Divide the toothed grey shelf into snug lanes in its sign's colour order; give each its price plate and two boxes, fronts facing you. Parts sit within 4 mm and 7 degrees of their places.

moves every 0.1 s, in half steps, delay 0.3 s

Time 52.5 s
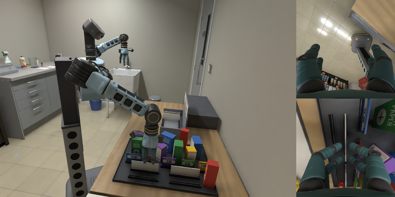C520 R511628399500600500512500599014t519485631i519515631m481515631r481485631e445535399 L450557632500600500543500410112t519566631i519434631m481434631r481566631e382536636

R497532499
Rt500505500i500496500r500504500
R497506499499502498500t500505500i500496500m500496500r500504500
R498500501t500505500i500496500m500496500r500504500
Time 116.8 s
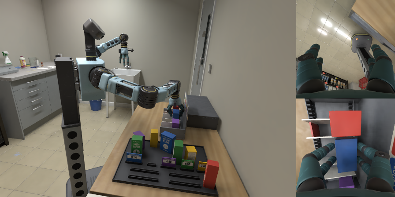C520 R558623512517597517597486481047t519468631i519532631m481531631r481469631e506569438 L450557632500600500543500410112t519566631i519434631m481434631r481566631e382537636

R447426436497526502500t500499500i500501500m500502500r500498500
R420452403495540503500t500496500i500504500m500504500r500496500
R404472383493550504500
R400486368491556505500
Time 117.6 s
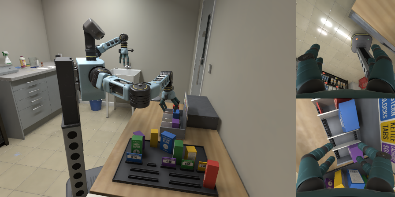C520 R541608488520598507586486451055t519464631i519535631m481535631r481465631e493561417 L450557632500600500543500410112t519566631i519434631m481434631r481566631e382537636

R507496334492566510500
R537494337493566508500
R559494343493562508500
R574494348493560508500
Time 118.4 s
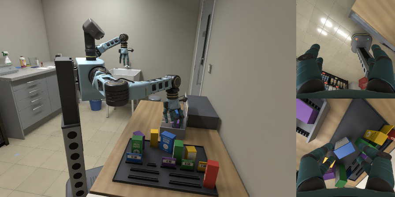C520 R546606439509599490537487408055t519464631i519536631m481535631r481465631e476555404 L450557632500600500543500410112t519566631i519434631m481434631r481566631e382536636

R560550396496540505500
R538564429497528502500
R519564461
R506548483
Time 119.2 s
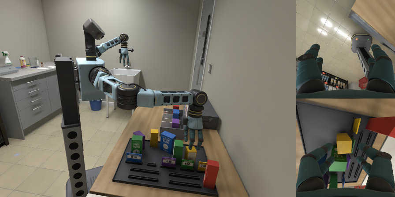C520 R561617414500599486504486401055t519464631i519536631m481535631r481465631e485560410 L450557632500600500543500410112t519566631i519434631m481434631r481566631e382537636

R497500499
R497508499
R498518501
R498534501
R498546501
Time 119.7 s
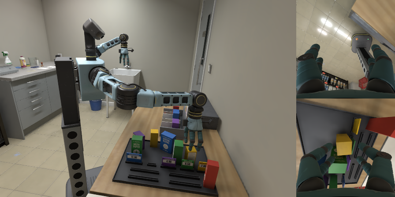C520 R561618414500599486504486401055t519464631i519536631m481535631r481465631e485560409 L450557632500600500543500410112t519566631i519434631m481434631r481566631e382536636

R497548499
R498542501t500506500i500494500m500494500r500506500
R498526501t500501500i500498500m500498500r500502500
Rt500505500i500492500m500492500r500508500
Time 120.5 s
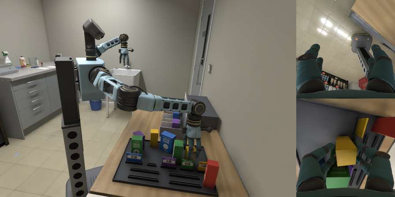C520 R561628414500599486504486401044t519469631i519530631m481529631r481470631e486562410 L450557632500600500543500410112t519566631i519434631m481434631r481566631e382536636

Rt500503500i500494499m500494499r500506499
Rt500506499i500489498m500489498r500510498
Rt500509498i500486497m500486497r500513497
R498496501r500513497
R498482501t500508498i500488497m500488497
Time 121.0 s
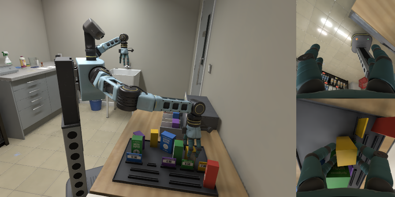C520 R561628414500599486504486401039t519472631i519528631m481528631r481472631e486562410 L450557632500600500543500410112t519566631i519434631m481434631r481566631e382536636

R498460501
R497424499
R496394500
R495372503500498500500
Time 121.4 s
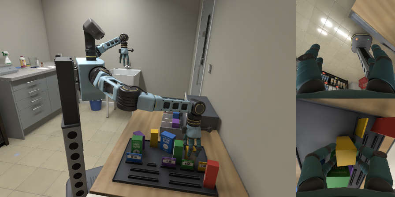C520 R561626414500599486504486401037t519473631i519526631m481526631r481473631e486561410 L450557632500600500543500410112t519566631i519434631m481434631r481566631e382536636

R494360506
R492358514500494500500
R487364529500486500500e510478508 Le500500500
R472384563500470500500
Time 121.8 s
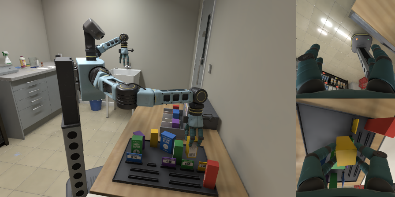C520 R561608414501599486504486401037t519473631i519526631m481526631r481473631e485558409 L450557632500600500543500410112t519566631i519434631m481434631r481566631e382536636

R457412597498454501500
R441452629498438501500
R434488649498430501500
R435514663501424502500
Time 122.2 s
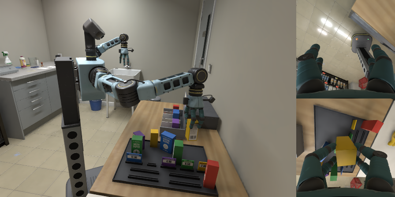C520 R558589422503599486517486402037t519473631i519526631m481526631r481473631e485555410 L450557632500600500543500410112t519566631i519434631m481434631r481566631e382536636

R443526668502420503500
R457530673502416503500
R476532676502414503500
R499532677503414501500e576516571
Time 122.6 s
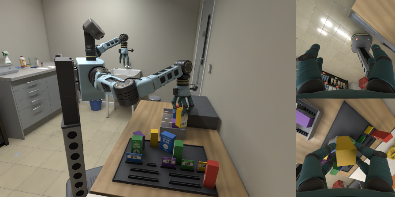C520 R549588446509599487553485417037t519473631i519526631m481526631r481473631e485556409 L450557632500600500543500410112t519566631i519434631m481434631r481566631e382536636

R518532674503416501500
R535530663503422501500
R543526646503428501500
R540520613501444502500
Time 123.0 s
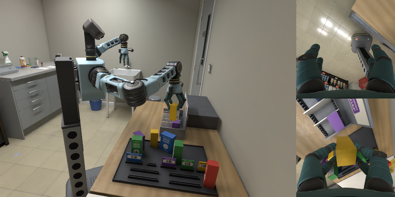C520 R547593473512599492585485449037t519473631i519526631m481526631r481473631e495558419 L450557632500600500543500410112t519566631i519434631m481434631r481566631e382537636

R531514581502460499500
R517508545502478499500
R506504522502488499500
hold
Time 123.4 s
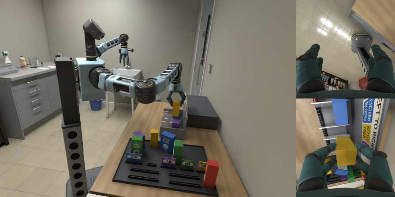C520 R554597493513599496597487479037t519473631i519526631m481526631r481473631e505560433 L450557632500600500543500410112t519566631i519434631m481434631r481566631e382537636

hold
hold
hold
R499510498
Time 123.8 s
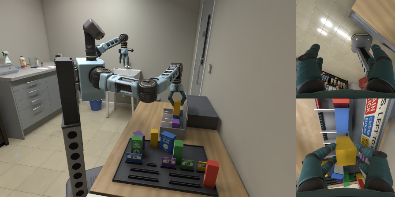C520 R555598496513599498598487484037t519473631i519526631m481526631r481473631e506561435 L450557632500600500543500410112t519566631i519434631m481434631r481566631e382537636

R499522498
R499544498
R499558498
R497556499
R497544499
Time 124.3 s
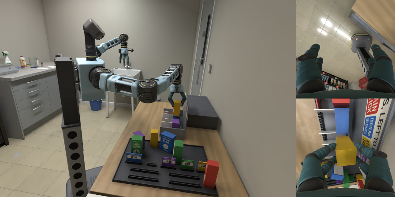C520 R555601496513599498598487484037t519473631i519526631m481526631r481473631e506562435 L450557632500600500543500410112t519566631i519434631m481434631r481566631e382537636

R497530499
R496524498
R497526499
R497532499
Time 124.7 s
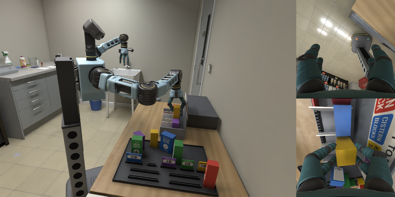C520 R555609496513599498598487484037t519473631i519526631m481526631r481473631e505564434 L450557632500600500543500410112t519566631i519434631m481434631r481566631e382537636

R497544499
R499554498
R499556498
R497552499
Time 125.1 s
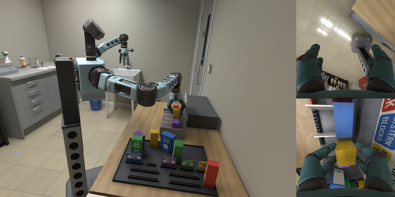C520 R555614496513599498598487484037t519473631i519526631m481526631r481473631e505566434 L450557632500600500543500410112t519566631i519434631m481434631r481566631e382537636

R497540499
R496530498
R499518498
hold
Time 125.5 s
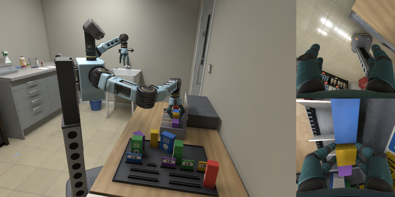C520 R555623496513599498598487484037t519473631i519526631m481526631r481473631e504568434 L450557632500600500543500410112t519566631i519434631m481434631r481566631e382537636

hold
hold
R497502499t500504499i500494499m500494499r500506499
Rt500499500i500499500m500499500r500499500
Rt500498500i500502500m500502500r500498500
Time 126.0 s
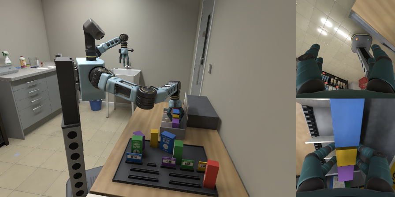C520 R555625496513599498598487484038t519473631i519527631m481527631r481473631e504569434 L450557632500600500543500410112t519566631i519434631m481434631r481566631e382537636

Rt500496500i500504500m500504500r500496500
Rt500496500r500496500
Rt500498500r500497500
Rt500499500i500503500m500502500
Ri500502500
R499490498
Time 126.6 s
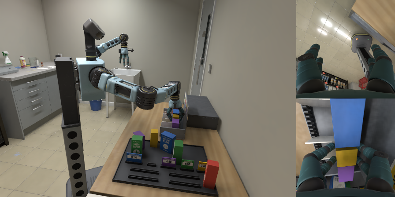C520 R555625496513599498598487484045t519469631i519530631m481530631r481469631e504569434 L450557632500600500543500410112t519566631i519434631m481434631r481566631e382537636

R499476498t500499500m500501500
R495452491
R487426482
R469420455500500504500
R446436420501500509500
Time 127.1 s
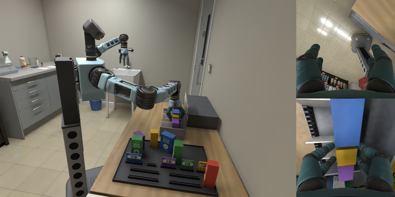C520 R555623496513599498598487484048t519468631i519532631m481532631r481468631e504568434 L450557632500600500543500410112t519566631i519434631m481434631r481566631e382537636

R427462387501500513500t500497500i500504500m500504500r500496500
R414482365502500515500
R416492352503498517500t500497500
R427496343502498520500
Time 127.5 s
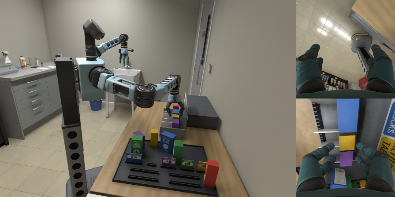C520 R550612489511599498598489484048t519468631i519532631m481532631r481468631e499564424 L450557632500600500543500410112t519566631i519434631m481434631r481566631e382537636

R450498339502498520500
R475498334502498520500
R503498334501498518500
R528498333501498518500
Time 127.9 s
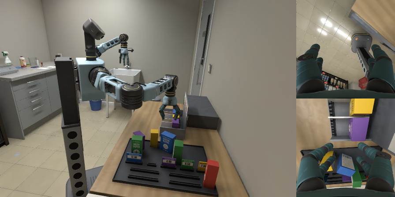C520 R538611466503600500599497485055t519464631i519535631m481535631r481465631e483558408 L450557632500600500543500410112t519566631i519434631m481434631r481566631e382537636

R545500339502500515500
R553506349502500515500
R546512373500500512500
R533520409
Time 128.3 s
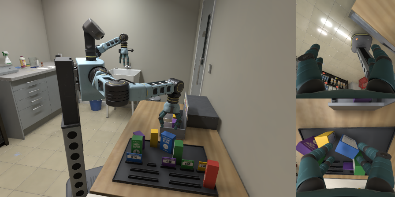C520 R539611440493600501599507486055t519464631i519536631m481535631r481465631e475554403 L450557632500600500543500410112t519566631i519434631m481434631r481566631e382537636

R520520447498498504500
R508514474
hold
hold
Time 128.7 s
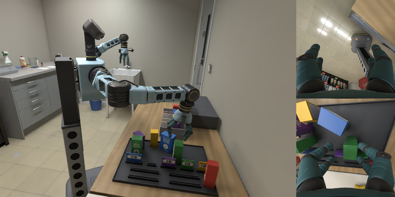C520 R546613421486599503598514486055t519464631i519536631m481536631r481465631e478556405 L450557632500600500543500410112t519566631i519434631m481434631r481566631e382537636

R497500499
hold
R497500499
R497508499500502500500
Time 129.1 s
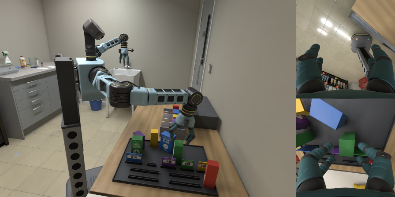C520 R547614419486599502598514487055t519464631i519536631m481536631r481465631e479557405 L450557632500600500543500410112t519566631i519434631m481434631r481566631e382537636

R496518500500504500500
R497534502
R498544501
R498546501
R497540499t500506500i500494500m500494500r500506500
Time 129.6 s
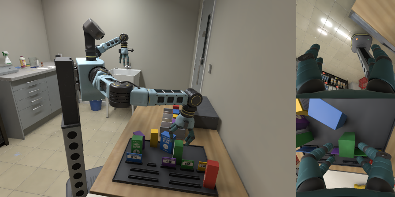C520 R547617419486599502598514486055t519464631i519536631m481536631r481465631e479557405 L450557632500600500543500410112t519566631i519434631m481434631r481566631e382537636

R497526499t500501500i500498500m500498500r500502500
Rt500505499i500492499m500492499r500508499
Rt500505500i500495500m500495500r500505500
Ri500495500m500495500
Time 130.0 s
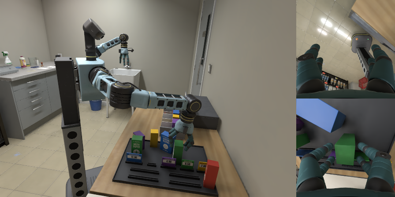C520 R547623419486599502598514485049t519467631i519533631m481533631r481467631e480558406 L450557632500600500543500410112t519566631i519434631m481434631r481566631e382537636

Rt500504501i500495501m500496501r500504501
Rt500501500i500499500m500499500r500500501
Rt500503499i500495499m500495499r500505499
Rt500506498i500490497m500490497r500510497
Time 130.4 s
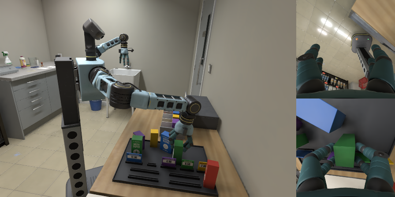C520 R547624419486599502598514485040t519472631i519528631m481528631r481472631e480558406 L450557632500600500543500410112t519566631i519434631m481434631r481566631e382537636

Rt500508498i500486496m500487496r500514496
R498496501m500487497
R498484501m500488497
R498464501i500488497
R498432501
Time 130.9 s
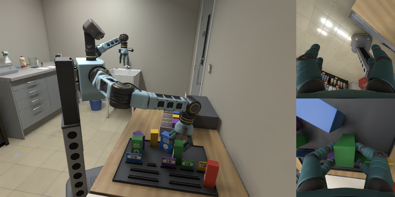C520 R547624419486599502598514485037t519473630i519527631m481527631r481473631e480558406 L450557632500600500543500410112t519566631i519434631m481434631r481566631e382537636

R497402502500502500500
R496378505500504500500
R497368511500510500500
R500368528500522500500
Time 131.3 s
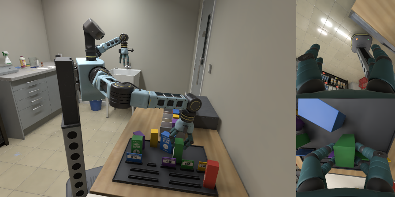C520 R547618419486599502598514485037t519473630i519527631m481526631r481473631e479557405 L450557632500600500543500410112t519566631i519434631m481434631r481566631e382537636

R504378551500538500500
R509406587501566502500
R514438619501590502500e545504529
R517468645501610502500e544502532 Le502496499
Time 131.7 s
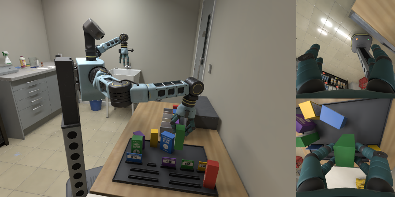C520 R547598421487599503597513479037t519473630i519527631m481526631r481473631e481556406 L450557632500600500543500410112t519566631i519434631m481434631r481566631e382537636

R517484657500618500500
R516490662500622500500
R517492664502624499500
R517494664502624499500
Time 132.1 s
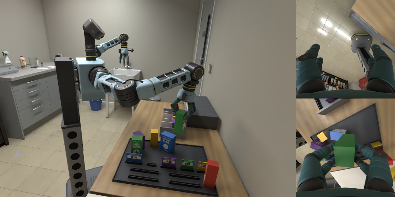C520 R550588439489599509576514436037t519473630i519527631m481526631r481473631e487556411 L450557632500600500543500410112t519566631i519434631m481434631r481566631e382536636

R518496666502624499500
R518496666502624499500
R518494666502624499500
R518494666502624499500
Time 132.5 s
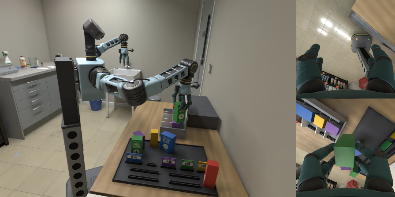C520 R553587465497599512520513403037t519473630i519527631m481526631r481473631e495558419 L450557632500600500543500410112t519566631i519434631m481434631r481566631e382536636

R515494665502624499500
R515496665502624499500
R517496664501624497500
R517496664501624497500
